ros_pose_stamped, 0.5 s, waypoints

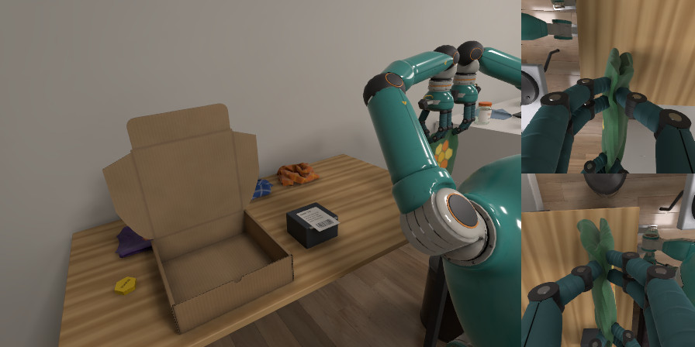R 365 -291 1055, 0 0 -100, -100 3 0, 2, tips 0 -14 146, 12 5 147, -12 5 147. L 367 -169 1053, 0 1 -100, 100 -4 0, 2, tips 0 15 145, 12 -4 146, -12 -4 147. Base. Camera -165 726 1362, 82 -42 -39, -49 -87 -9
right_pose: {position: {x: 0.3651, y: -0.2907, z: 1.0555}, orientation: {x: -0.698, y: 0.716, z: 0.000, w: 0.001}}
right_gripper: {position: 0.0018}
right_thumb: {thumb_x: 0.0000, thumb_y: -0.0139, thumb_z: 0.1455}
right_index: {index_x: 0.0115, index_y: 0.0047, index_z: 0.1470}
right_middle: {middle_x: -0.0115, middle_y: 0.0052, middle_z: 0.1469}
left_pose: {position: {x: 0.3666, y: -0.1691, z: 1.0529}, orientation: {x: -0.720, y: -0.694, z: -0.001, w: 0.004}}
left_gripper: {position: 0.0025}
left_thumb: {thumb_x: 0.0000, thumb_y: 0.0155, thumb_z: 0.1451}
left_index: {index_x: 0.0115, index_y: -0.0042, index_z: 0.1463}
left_middle: {middle_x: -0.0115, middle_y: -0.0040, middle_z: 0.1467}
base: {forward: 0.0000, left: 0.0000, turn_left: 0.000}

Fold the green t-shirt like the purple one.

right_pose: {position: {x: 0.3068, y: -0.2920, z: 1.0355}, orientation: {x: -0.698, y: 0.717, z: 0.001, w: 0.001}}
right_gripper: {position: 0.0000}
right_thumb: {thumb_x: 0.0000, thumb_y: 0.0149, thumb_z: 0.1292}
right_index: {index_x: 0.0115, index_y: -0.0174, index_z: 0.1347}
right_middle: {middle_x: -0.0115, middle_y: -0.0177, middle_z: 0.1341}
left_pose: {position: {x: 0.3107, y: -0.1662, z: 1.0329}, orientation: {x: -0.718, y: -0.696, z: -0.001, w: 0.004}}
left_gripper: {position: 0.0000}
left_thumb: {thumb_x: 0.0000, thumb_y: -0.0125, thumb_z: 0.1295}
left_index: {index_x: 0.0115, index_y: 0.0168, index_z: 0.1344}
left_middle: {middle_x: -0.0115, middle_y: 0.0185, middle_z: 0.1337}
base: {forward: 0.0001, left: 0.0000, turn_left: 0.000}
